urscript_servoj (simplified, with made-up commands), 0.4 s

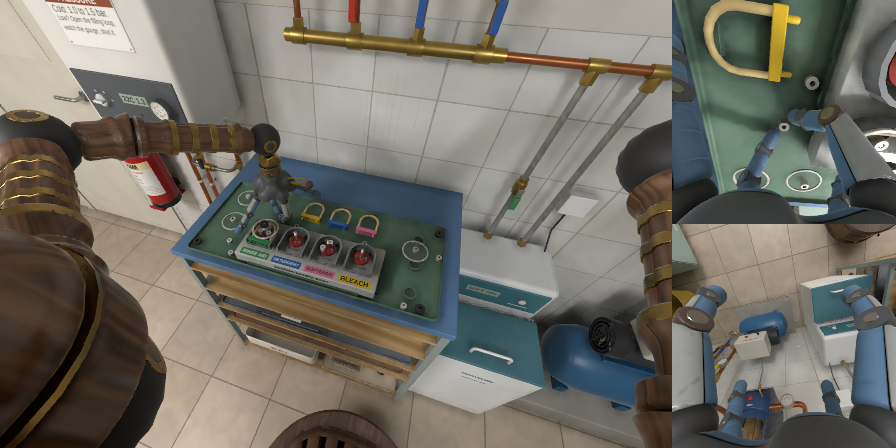R joints 1 96 83 95 -96 -96 -130, 516 -704 260, 0 0 -100, 84 54 0, 195, tips 0 -110 179, 109 0 179, 0 109 179, -109 0 179. L joints 61 93 -110 100 -91 70 -89, 667 407 23, 0 0 -100, -60 -80 0, 25, tips 0 22 179, 146 0 157, 0 -22 179, -144 0 160. Torso joints 346. Base. Camera 112 26 708, 63 21 -75, 32 -95 0
right: servoj([0.0257, 1.6712, 1.4468, 1.6648, -1.6800, -1.6839, -2.2751])
right: rq_move(0)
right: set_thumb([0.000, -0.110, 0.179])
right: set_index([0.109, 0.000, 0.179])
right: set_middle([0.000, 0.109, 0.179])
right: set_ring([-0.109, 0.000, 0.179])
left: servoj([1.0652, 1.6171, -1.9158, 1.7379, -1.5861, 1.2177, -1.5496])
left: rq_move(223)
left: set_thumb([0.000, 0.022, 0.179])
left: set_index([0.146, 0.000, 0.157])
left: set_middle([0.000, -0.022, 0.179])
left: set_ring([-0.144, 0.000, 0.160])
set_torso([0.346])
set_base([0.000, 0.000, 0.0000])

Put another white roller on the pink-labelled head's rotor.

right: servoj([0.0259, 1.6735, 1.4445, 1.6629, -1.6830, -1.6865, -2.2741])
left: servoj([1.0651, 1.6230, -1.9162, 1.7402, -1.5818, 1.2167, -1.5492])
left: rq_move(231)
left: set_thumb([0.000, 0.018, 0.179])
left: set_middle([0.000, -0.018, 0.179])
left: set_ring([-0.147, 0.000, 0.157])
set_torso([0.343])
set_base([0.000, 0.000, -0.0001])
